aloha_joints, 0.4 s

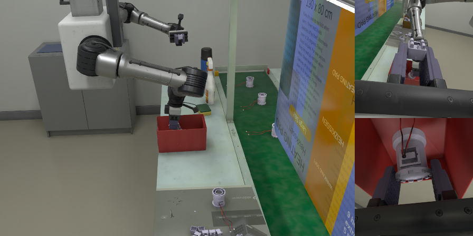R joints 76 6 -120 104 76 -62 -78, 320 38 869, -14 0 -99, 1 -100 0, 48. L joints 27 90 -45 117 5 59 -110, 376 319 1201, 9 -99 4, -100 -9 0, 21. Torso joints 440. Base. Camera 327 -1498 1712, 1 88 -47, 100 -3 -4
[0.478, 1.572, -0.793, 2.036, 0.080, 1.032, -1.927, 0.23, 1.334, 0.100, -2.102, 1.809, 1.325, -1.074, -1.359, 0.51, 0.440, 0.000, 0.000, 0.000]

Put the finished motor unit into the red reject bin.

[0.479, 1.573, -0.793, 2.037, 0.081, 1.031, -1.926, 0.00, 1.268, 0.081, -2.140, 1.721, 1.283, -1.030, -1.388, 0.41, 0.440, 0.000, 0.000, 0.000]
